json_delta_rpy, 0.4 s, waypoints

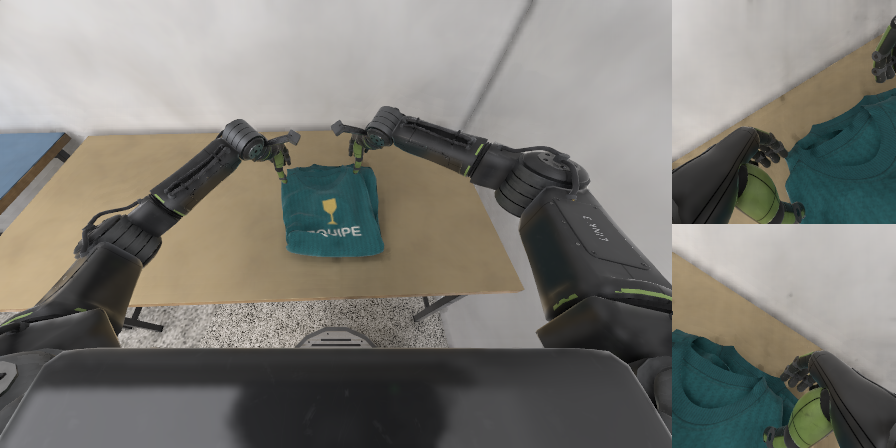R 640 -57 138, 0 15 -99, 100 7 1, 61, tips 14 9 125, 21 85 125, 4 85 125, -13 85 122, -27 87 109. L 607 157 131, 1 -15 -99, -100 -5 0, 61, tips 15 -9 125, 21 -85 126, 4 -85 126, -13 -85 122, -28 -87 109. Base. Head 0 57. Camera 94 1 628, 54 0 -84, 0 -100 0

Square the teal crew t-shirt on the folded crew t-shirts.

{"right": {"position": {"x": 10.7, "y": 5.1, "z": -50.9}, "rotation": {"roll": -2.0, "pitch": 0.2, "yaw": 3.0}, "thumb": {"thumb_x": 0.1, "thumb_y": 0.1, "thumb_z": 0.0}, "index": {"index_x": 0.0, "index_y": -0.2, "index_z": 0.0}, "middle": {"middle_x": 0.0, "middle_y": -0.2, "middle_z": 0.0}, "ring": {"ring_x": 0.0, "ring_y": -0.3, "ring_z": 0.0}, "little": {"little_x": -0.3, "little_y": -0.7, "little_z": 0.0}}, "left": {"position": {"x": 8.1, "y": -0.6, "z": -39.8}, "rotation": {"roll": -0.9, "pitch": 0.0, "yaw": 3.5}, "grip": 0.64, "thumb": {"thumb_x": 0.0, "thumb_y": 0.2, "thumb_z": 0.0}, "index": {"index_x": -0.1, "index_y": 0.4, "index_z": 0.0}, "middle": {"middle_x": 0.0, "middle_y": 0.4, "middle_z": 0.0}, "ring": {"ring_x": 0.7, "ring_y": 0.2, "ring_z": 0.0}, "little": {"little_x": 0.0, "little_y": 0.6, "little_z": 0.0}}, "base": {"forward": 0.0, "left": -0.1, "turn_left": 0.0}, "head": {"pan": -0.1, "tilt": 0.0}}
